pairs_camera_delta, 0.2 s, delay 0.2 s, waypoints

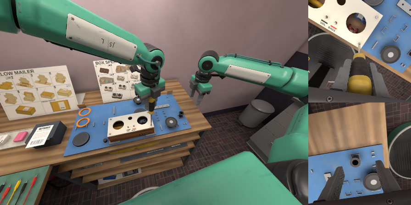R 222 -20 589, 0 72 70, 24 68 -70, 55. L -15 12 475, -1 71 70, 81 -41 42, 29. Base. Camera 576, 0 -72 -70

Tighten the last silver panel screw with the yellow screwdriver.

R: position x=+0 y=-1 z=+0 rotation rx=+0.2 ry=-0.2 rz=+0.2 | L: position x=-1 y=+4 z=+4 rotation rx=-0.1 ry=+37.1 rz=+35.6 grip=-28 | base forward=+0 left=+0 turn_left=+0.0
